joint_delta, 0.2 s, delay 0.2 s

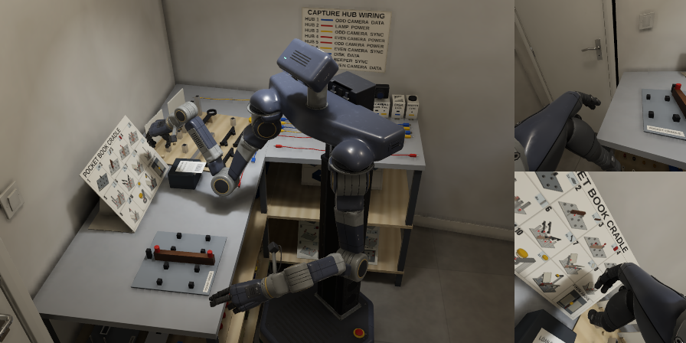R joints 34 37 23 111 -16 -94 -30, 345 -590 198, -10 -34 -94, 74 -66 16, 37, tips 15 21 124, 24 73 125, 6 73 126, -10 40 66, -22 39 60. L joints 52 17 -36 105 56 -74 -8, 502 174 117, 15 -58 -80, -95 15 -28, 96, tips 15 12 123, 23 -106 124, 6 -106 125, -10 -40 66, -21 -39 60. Torso joints 557. Base. Camera 925 1011 1260, -44 -67 -60, -82 57 -5

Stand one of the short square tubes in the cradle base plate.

R605595500340455549445500t500500500i500500500m500500500r500500500l500500500 Lt500500500i499500500m500500500r500500500l500500501 B500500500
